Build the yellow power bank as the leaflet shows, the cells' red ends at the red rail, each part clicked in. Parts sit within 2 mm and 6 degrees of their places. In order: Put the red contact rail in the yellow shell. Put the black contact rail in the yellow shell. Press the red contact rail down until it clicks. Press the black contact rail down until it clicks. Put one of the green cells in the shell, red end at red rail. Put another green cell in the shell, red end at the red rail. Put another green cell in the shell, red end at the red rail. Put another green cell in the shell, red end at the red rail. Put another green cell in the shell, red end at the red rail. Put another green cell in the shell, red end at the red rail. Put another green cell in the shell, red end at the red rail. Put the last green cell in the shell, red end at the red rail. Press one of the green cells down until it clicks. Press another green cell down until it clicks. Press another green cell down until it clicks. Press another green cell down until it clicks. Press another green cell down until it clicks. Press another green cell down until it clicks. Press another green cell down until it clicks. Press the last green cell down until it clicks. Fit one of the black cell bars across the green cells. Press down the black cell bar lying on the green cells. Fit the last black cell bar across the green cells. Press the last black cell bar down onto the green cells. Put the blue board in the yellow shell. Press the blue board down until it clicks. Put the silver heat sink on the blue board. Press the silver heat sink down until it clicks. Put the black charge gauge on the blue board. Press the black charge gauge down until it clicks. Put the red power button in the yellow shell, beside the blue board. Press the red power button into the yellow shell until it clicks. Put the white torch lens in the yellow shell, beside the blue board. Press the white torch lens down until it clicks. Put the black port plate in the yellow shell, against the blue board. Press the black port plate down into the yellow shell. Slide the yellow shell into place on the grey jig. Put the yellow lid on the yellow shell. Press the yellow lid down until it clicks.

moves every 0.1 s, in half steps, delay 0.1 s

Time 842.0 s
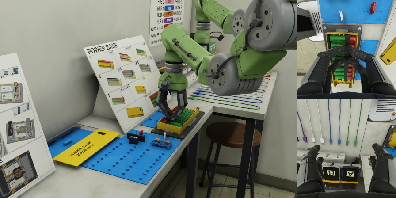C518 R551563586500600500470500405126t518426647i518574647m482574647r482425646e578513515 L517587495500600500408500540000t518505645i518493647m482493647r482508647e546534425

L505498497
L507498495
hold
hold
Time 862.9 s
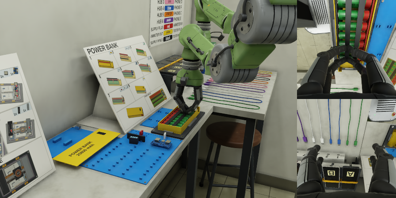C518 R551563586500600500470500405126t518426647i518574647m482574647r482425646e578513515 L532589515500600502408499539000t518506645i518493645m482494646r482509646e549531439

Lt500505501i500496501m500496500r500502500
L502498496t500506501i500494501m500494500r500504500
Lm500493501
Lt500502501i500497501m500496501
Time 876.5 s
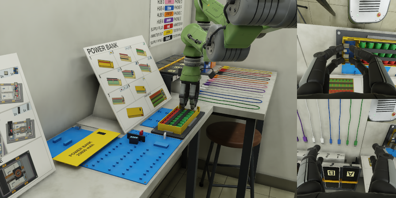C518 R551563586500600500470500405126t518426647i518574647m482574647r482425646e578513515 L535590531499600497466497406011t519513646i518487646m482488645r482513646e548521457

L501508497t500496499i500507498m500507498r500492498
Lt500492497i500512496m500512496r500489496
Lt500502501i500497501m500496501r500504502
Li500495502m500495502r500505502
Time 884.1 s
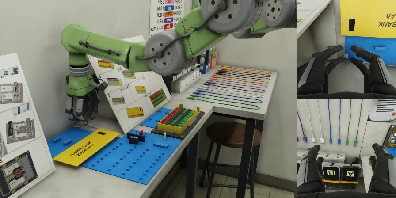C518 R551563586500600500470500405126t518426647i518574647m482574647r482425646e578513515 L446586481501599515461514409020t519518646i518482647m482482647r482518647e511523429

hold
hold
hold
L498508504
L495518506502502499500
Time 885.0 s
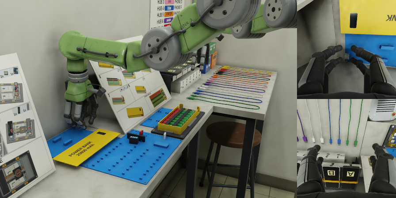C518 R551563586500600500470500405126t518426647i518574647m482574647r482425646e578513515 L444592483501599516459515410020t519518646i518482647m482482647r482518647e508521431

hold
hold
Lt500498500i500503500m500503500r500497500
Lt500496500i500505500m500505500r500495500
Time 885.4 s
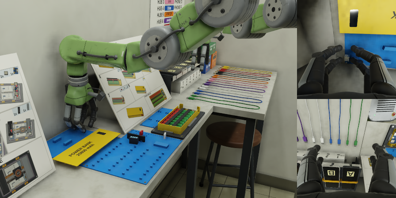C518 R551563586500600500470500405126t518426647i518574647m482574647r482425646e578513515 L444594483500599516459515410020t519518646i518482647m482482647r482518647e508521431

Li500505500m500506500r500495500
Lt500496501i500505500m500506500r500495500
Lt500496501i500504500r500496500
Lt500499499i500503498m500504498r500497498
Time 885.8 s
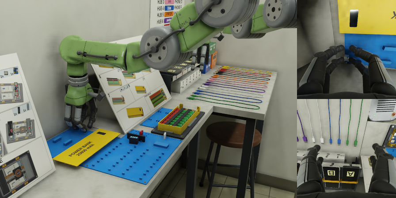C518 R551563586500600500470500405126t518426647i518574647m482574647r482425646e578513515 L444594483500599516459515410010t519513647i518487647m482487647r482513647e508521431

Lt500497497i500507497m500508496r500492496
Lt500499500i500501501m500503500r500497500
Li500499502m500501501r500498501
hold
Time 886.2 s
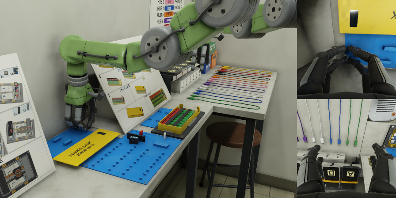C518 R551563586500600500470500405126t518426647i518574647m482574647r482425646e578513515 L444594483500599516458515410002t519510645i518492645m482490646r482510645e508521431

Li500499500
hold
hold
L502502492
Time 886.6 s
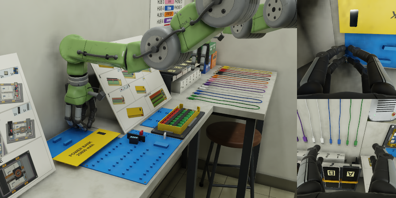C518 R551563586500600500470500405126t518426647i518574647m482574647r482425646e578513515 L444594483500599516458515410004t519510647i518490647m482490647r482510647e508521431

L501500484497498499500
L500500476493498500500m500501499
L502502472490498500500
L505500468487496499500
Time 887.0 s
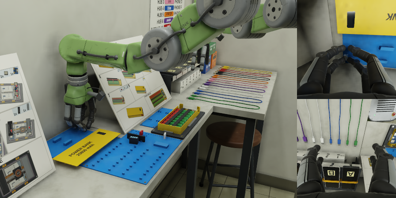C518 R551563586500600500470500405126t518426647i518574647m482574647r482425646e578513515 L444594482500599515459514410004t519510647i518490647m482490647r482510647e508522430

L506500467487496499500
L507500468487498499500
L508500470490498500500
L508500473490498500500
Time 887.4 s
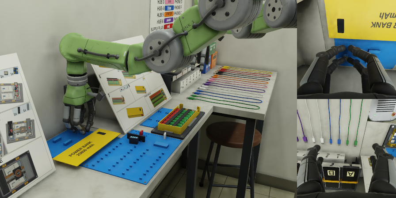C518 R551563586500600500470500405126t518426647i518574647m482574647r482425646e578513515 L444593475500600506461505408004t519510647i518490647m482490646r482510647e509523429

L507500475492498498500m500501501
L506502484494498499500
hold
hold
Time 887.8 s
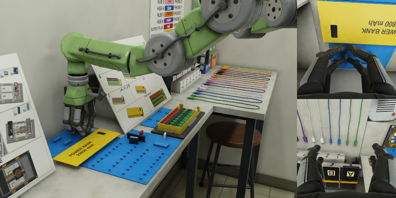C518 R551563586500600500470500405126t518426647i518574647m482574647r482425646e578513515 L445593470500600501462501407004t519510647i518490647m482490646r482510647e511524428

L502502496
Lt500502500i500497500m500497500r500503500
Lt500505500i500494500m500493500r500506500
L502500496i500495500m500492500
L502498496m500492501
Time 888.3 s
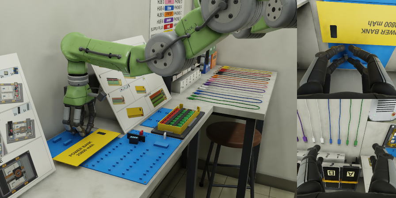C518 R551563586500600500470500405126t518426647i518574647m482574647r482425646e578513515 L446593470500600501462501407007t519511647i518489647m482490646r482511647e511524428

hold
L501492497m500499501
L502486499500504500500m500502500
L501478502503514501500
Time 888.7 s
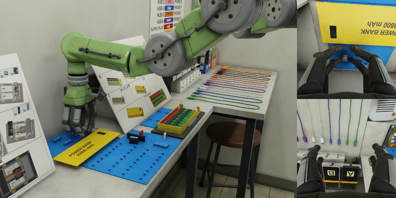C518 R551563586500600500470500405126t518426647i518574647m482574647r482425646e578513515 L446593470500600500463500407014t519515647i518485647m482482647r482515647e511524428

L501470504504528499500t500498500i500502500m500504500r500498500
L498470508508554502500t500497499i500504499m500505499r500495499
L501478512509576503500t500493498i500509497m500509497r500490497
L500490514513592505500t499500500i500501500m500501500r500499500
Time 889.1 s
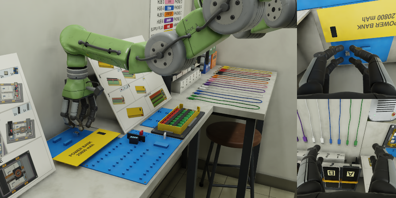C518 R551563586500600500470500405126t518426647i518574647m482574647r482425646e578513515 L445588471500600504443503418011t519514646i518486646m482486647r482514647e511524428

L500494517516602509500t500502501i500498501m500498501r500503501
L498498518515606511500
L500498517515602514500
L500498514515590514500
